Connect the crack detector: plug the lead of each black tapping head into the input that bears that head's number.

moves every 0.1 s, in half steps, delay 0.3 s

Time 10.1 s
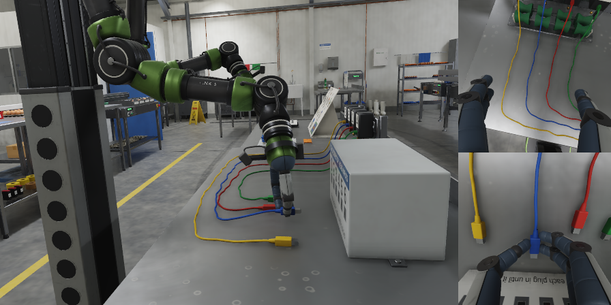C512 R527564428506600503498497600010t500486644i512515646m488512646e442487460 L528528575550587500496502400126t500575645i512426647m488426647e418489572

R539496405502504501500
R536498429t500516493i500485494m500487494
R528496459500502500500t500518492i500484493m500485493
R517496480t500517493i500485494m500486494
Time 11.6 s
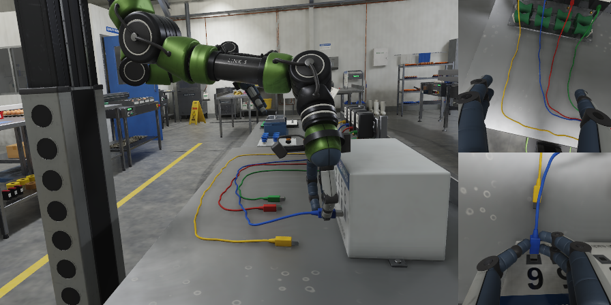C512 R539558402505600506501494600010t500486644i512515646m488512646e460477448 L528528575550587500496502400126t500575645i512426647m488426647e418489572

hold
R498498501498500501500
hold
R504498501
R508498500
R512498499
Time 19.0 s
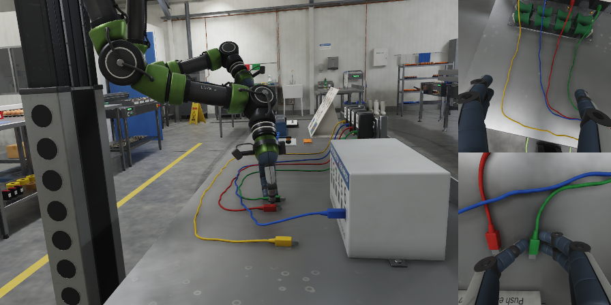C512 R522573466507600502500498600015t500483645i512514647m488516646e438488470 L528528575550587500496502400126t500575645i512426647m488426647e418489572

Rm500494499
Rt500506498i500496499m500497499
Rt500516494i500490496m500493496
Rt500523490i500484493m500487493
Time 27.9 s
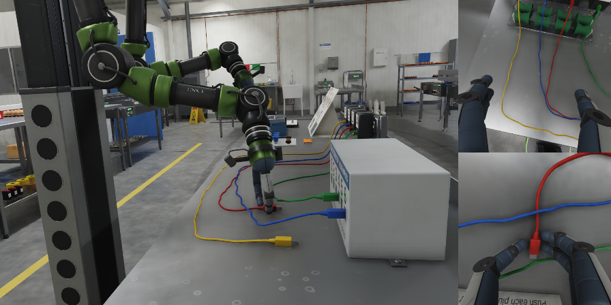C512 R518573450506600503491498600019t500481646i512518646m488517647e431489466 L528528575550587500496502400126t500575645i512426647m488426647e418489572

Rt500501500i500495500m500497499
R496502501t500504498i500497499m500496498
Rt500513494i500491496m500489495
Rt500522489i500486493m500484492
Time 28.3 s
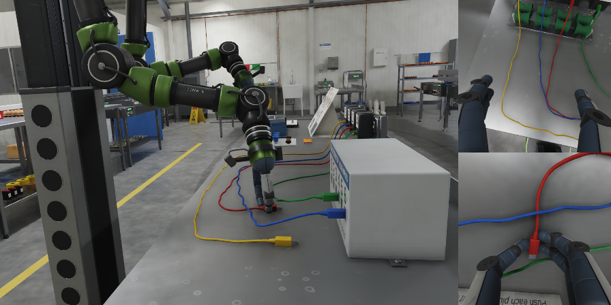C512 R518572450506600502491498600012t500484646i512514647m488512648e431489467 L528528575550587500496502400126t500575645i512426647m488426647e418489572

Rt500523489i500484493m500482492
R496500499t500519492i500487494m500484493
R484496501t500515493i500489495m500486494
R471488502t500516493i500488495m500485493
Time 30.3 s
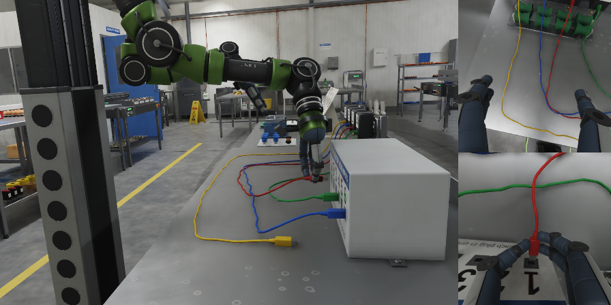C512 R547558458503600506495494600008t500486644i512512646m488511647e461478469 L528528575550587499496502400126t500575645i512426647m488426647e418489572

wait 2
R499498498502502499500
R501496496
R505496494
R507496496
R512498497
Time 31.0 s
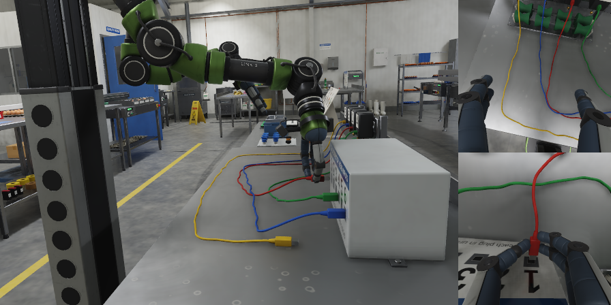C512 R548559458503600507495494600008t500486644i512512646m488511647e462478468 L528528575550587500496502400126t500575645i512426647m488426647e418489572

R512498499
R512498499
R513498496
R515498496
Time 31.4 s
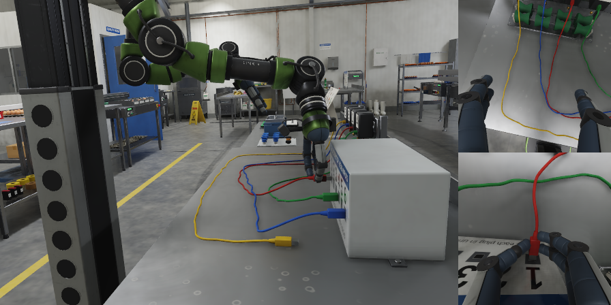C512 R549558457503600507496493600008t500486644i512512646m488511647e464477468 L528528575550587500496502400126t500575645i512426647m488426647e418489572

R518498497t500520491
R520496496
R522496496
R522498496
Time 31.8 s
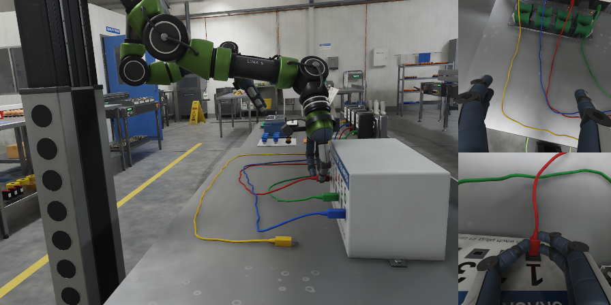C512 R551558457503600507496493600008t500487644i512513646m488512647e467475468 L528528575550587499496502400126t500575645i512426647m488426647e418489572

R524496495
R528496496
R532496495
R502500499499500498500
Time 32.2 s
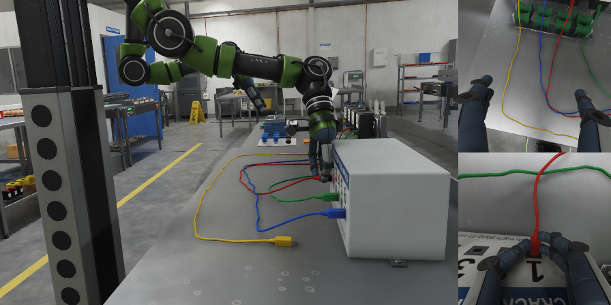C512 R552558457502600507496493600008t500487644i512513646m488512647e469473468 L528527575550586499496502400126t500575645i512426647m488426647e418489572

hold
R502500499
hold
hold
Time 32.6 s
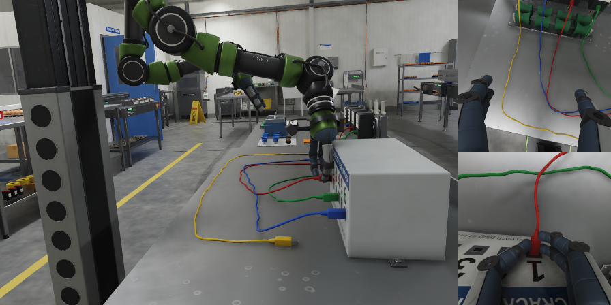C512 R552558457502600507496493600008t500487644i512513646m488512647e469474468 L527527575550586499496502400126t500575645i512426647m488426647e418489572

hold
R500496500501500496500t500520490
R498496501
hold
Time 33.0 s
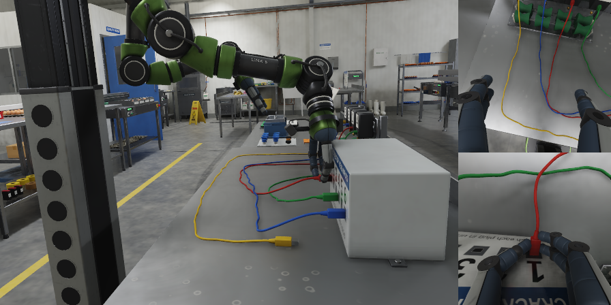C512 R552558457502600507496493600008t500487644i512513646m488512647e469474468 L528528575550587500496502400126t500575645i512426647m488426647e418489572

hold
hold
Rt500515493i500487495m500485494
R500498500t500505498i500496498m500495498
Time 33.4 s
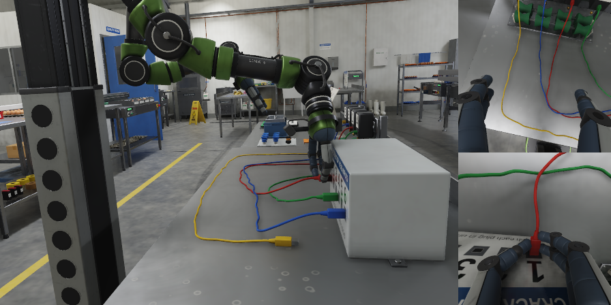C512 R552558457503600507496493600008t500487644i512513646m488512647e467475468 L528528575550587500496502400126t500575645i512426647m488426647e418489572

R500496500t500499500i500501500m500501500
R498494499
R490482493499500498500t500499500i500502500m500501500
R478470481498502494500t500498500i500503500m500502500
R459470454499502488500t500492500i500507500m500509499
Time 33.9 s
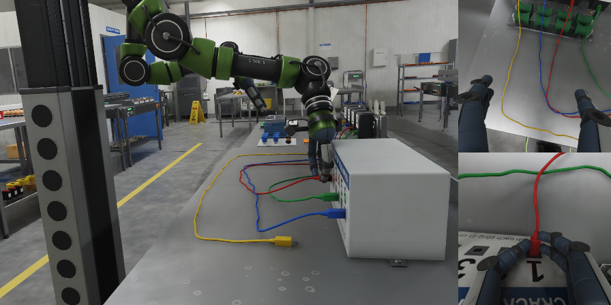C512 R552558457503600507496493600011t500485644i512515646m488514647e466475468 L528528575550587500496502400126t500575645i512426647m488426647e418489572

R441480428499502482500i500507500m500509499
R430496404498500478500t500494501m500507499
R427508392497500476500m500502500
R425516386497502474500
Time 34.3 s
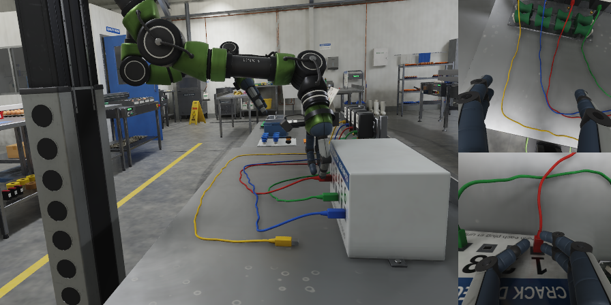C512 R548554452508599506496494600021t500481644i512519647m488519647e455482466 L528528575550587499496502400126t500575645i512426647m488426647e418489572

R427518384498502473500t500499500
R427518386496502472500
R427518386496502472500
R426518388496502472500
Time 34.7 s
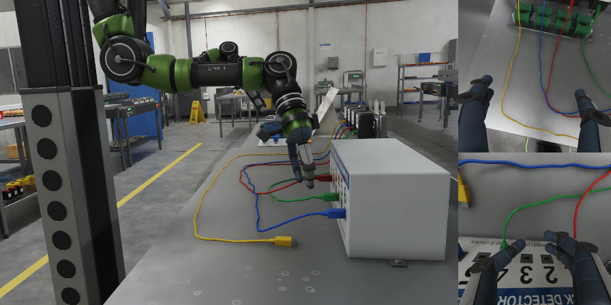C512 R536555433522597505496496600029t500477645i512523646m488524647e436488462 L528528575550587499496502400126t500575645i512426647m488426647e418489572

R428516390497502474500
R435514400497502476500
R447512418496502480500
R463510446496502487500
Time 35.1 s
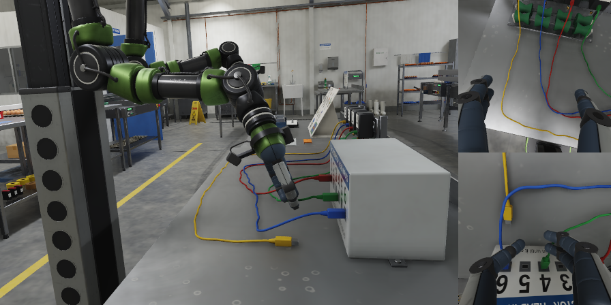C512 R524559414538592504496498600030t500476645i512523646m488523647e423490463 L528528575550587499496502400126t500575645i512426647m488426647e418489572

R480506473
hold
R497498497499500498500
hold
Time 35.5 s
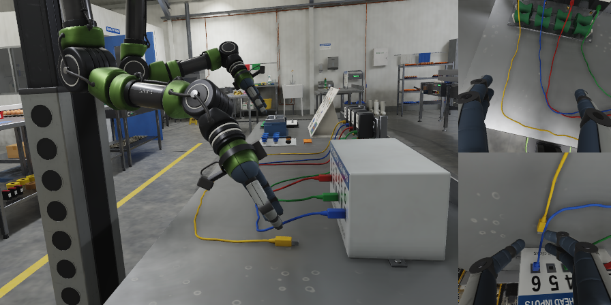C512 R515561400548588502497500600030t500476645i512523646m488523647e419491464 L528528575550587500496502400126t500575645i512426647m488426647e418489572

hold
hold
R498498501500500506500
R499498498500502513500
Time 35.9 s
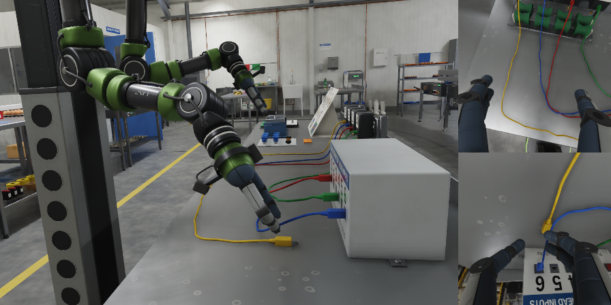C512 R515561399549587501497500600030t500476645i512523646m488523647e418491464 L528528575550587500496502400126t500575645i512426647m488426647e418489572

R501498496501502525500
R502498491502502535500
R503496489502504541500
R503496489501504546500
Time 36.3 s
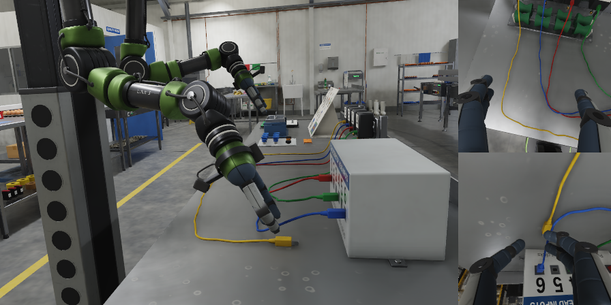C512 R515561399543590501498500600030t500476645i512523646m488523647e421490463 L528528575550587500496502400126t500575645i512426647m488426647e418489572

R502502491502504543500
R502510491500502537500
R498528494501502525500
R499542498500502515500
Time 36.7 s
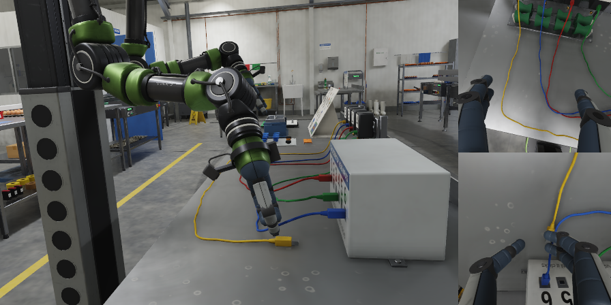C512 R515561397519598502500498600030t500476645i512523646m488523647e431489457 L528528575550587500496502400126t500575645i512426647m488426647e418489572

R501540510
R508526521
R514512540
R519504551
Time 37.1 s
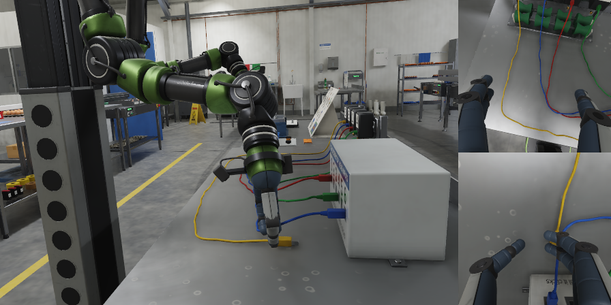C512 R515567396507600502502498600030t500476645i512523646m488523647e439487453 L528528575550587500496502400126t500575645i512426647m488426647e418489572

R519504551
R513508538
R506516521
R501520510t500503500i500496500m500496500
